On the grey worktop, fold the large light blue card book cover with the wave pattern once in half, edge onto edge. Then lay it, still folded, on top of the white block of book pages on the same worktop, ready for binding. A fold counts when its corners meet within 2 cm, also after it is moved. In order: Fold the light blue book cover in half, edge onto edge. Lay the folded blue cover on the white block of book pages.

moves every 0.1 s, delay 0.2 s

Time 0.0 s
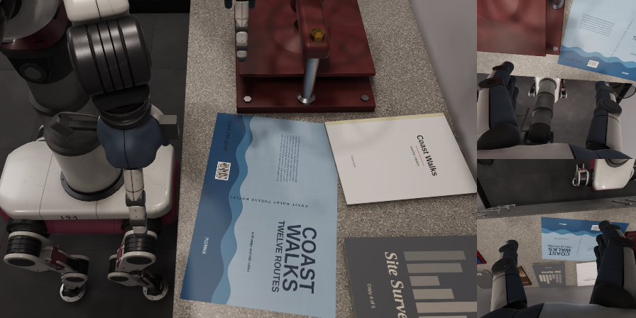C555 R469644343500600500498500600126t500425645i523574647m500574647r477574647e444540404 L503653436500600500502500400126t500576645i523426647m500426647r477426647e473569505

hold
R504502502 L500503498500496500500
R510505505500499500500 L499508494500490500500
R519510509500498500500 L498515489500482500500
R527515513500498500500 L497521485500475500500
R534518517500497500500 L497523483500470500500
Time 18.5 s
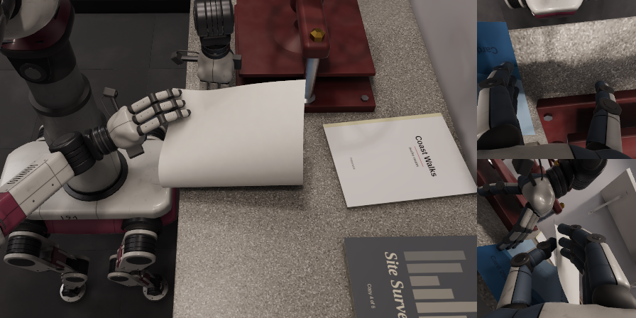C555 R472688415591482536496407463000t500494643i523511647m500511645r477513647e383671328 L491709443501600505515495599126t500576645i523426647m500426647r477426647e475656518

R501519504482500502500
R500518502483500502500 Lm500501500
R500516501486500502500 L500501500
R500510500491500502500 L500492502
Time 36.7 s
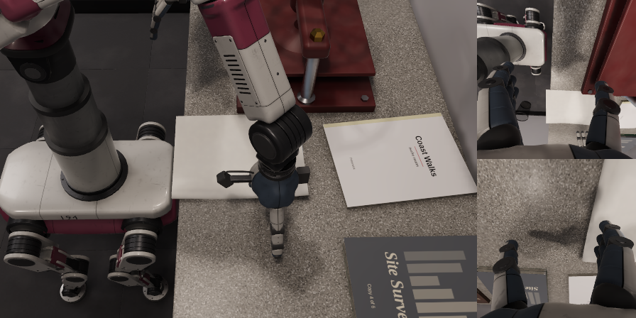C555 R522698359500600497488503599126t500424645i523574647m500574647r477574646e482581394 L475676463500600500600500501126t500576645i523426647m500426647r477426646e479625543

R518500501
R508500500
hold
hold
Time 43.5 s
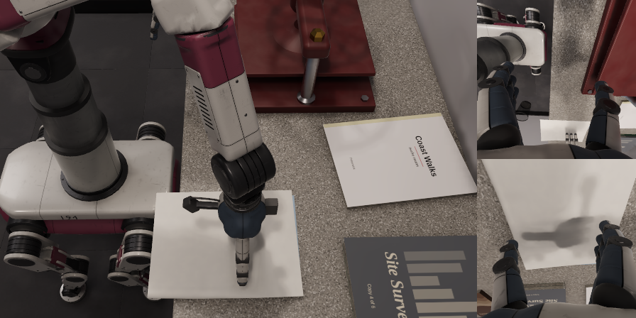C555 R504701348500600500498500600126t500425645i523574647m500574647r477574647e477573377 L475676463500600500600500501126t500576645i523426647m500426647r477426646e479625543

hold
R495499500502503499500t500508500i500491500m500492500r500492500
R489498500504506498500t500512500i500488500m500488500r500489500
R480497499507510497500i500488500m500489500r500490499
R473497499510514496500t500508499i500489500m500490500r500491499e476485452
R468497499511516495500t500507499i500489500m500489500r500490499e467485441
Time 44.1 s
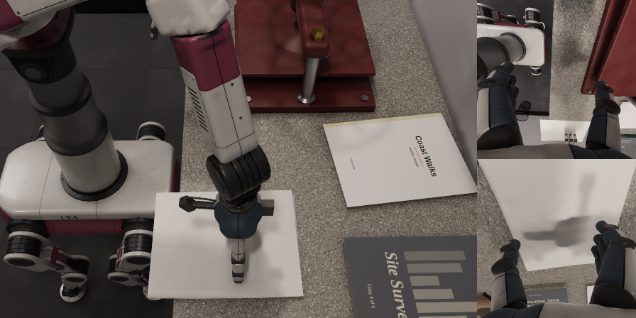C555 R501700348502600504504496600113t500433646i523564647m500564647r477565648e474570370 L475676463500600500600500501126t500576645i523426647m500426647r477426646e479625543

R466497499512517495500t500506500i500489500m500489500r500489500
R466496499512518495500t500507500i500489500m500489500r500488500
R466496500512518495500t500507500i500489500m500489500r500488500
R466496500512518495500t500508500i500489500m500489500r500488500
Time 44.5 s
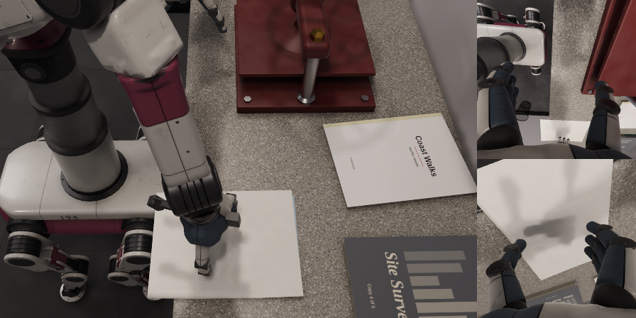C555 R488699348512598518526479594094t500441646i523552647m500552647r477553647e458565345 L475676463500600500600500501126t500576645i523426647m500426647r477426646e479625543

R466497499512518494500t500509500i500489500m500489500r500488500
R466497499511517494500t500509500i500495500m500496500r500495500
R466498501511517495500t500510499i500495500m500495500r500495500
R472499503510514497500t500510499e448513476
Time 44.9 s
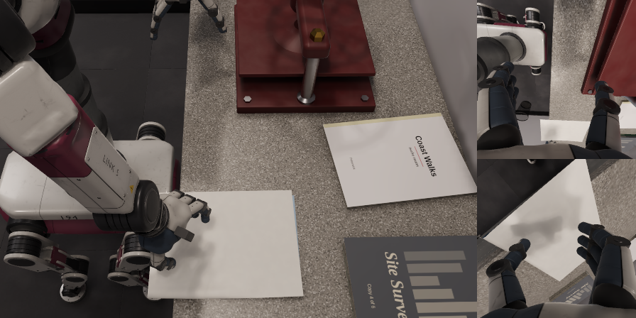C555 R474697348527592530547461579074t500448646i523539647m500540647r477539647e431569321 L475676463500600500600500501126t500576645i523426647m500426647r477426646e479625543

R478500503509511497500t500510500e479503493
R482500500507511497500t500502500i500497500m500497500r500497500e496497501
R484503498506513496500t500509499i500493499m500493499r500493499e496502498
R483509500507516494500t500502500i500499500m500498500r500499500e496512492
